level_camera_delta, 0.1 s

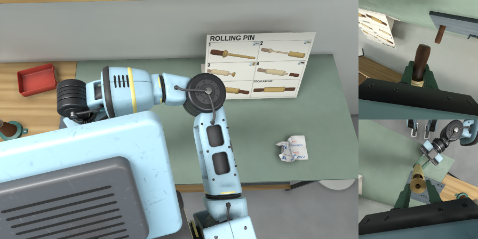R -244 769 273, 1 100 -1, -80 0 -60, 38. L -239 969 276, 33 0 94, -94 1 33, 24. Base. Camera 1097, 0 93 37, 100 0 0

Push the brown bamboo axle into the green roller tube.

R500505500500500500462 L500500500500500500476 B500500500
